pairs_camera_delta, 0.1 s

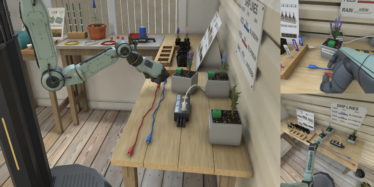R 87 -72 1384, 20 56 80, 93 16 -34, 14, tips 23 33 129, 23 80 130, 8 52 90, -14 48 80. Base. Camera 1385, -5 -90 -43

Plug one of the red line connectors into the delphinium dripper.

position x=+5 y=+16 z=+0 rotation rx=-0.1 ry=-5.5 rz=-4.2 grip=+1 thumb thumb_x=+0 thumb_y=-1 thumb_z=+0 index index_x=+0 index_y=+0 index_z=+0 middle middle_x=+0 middle_y=+0 middle_z=+0 ring ring_x=+0 ring_y=+0 ring_z=-1 | base forward=+0 left=+0 turn_left=+0.0
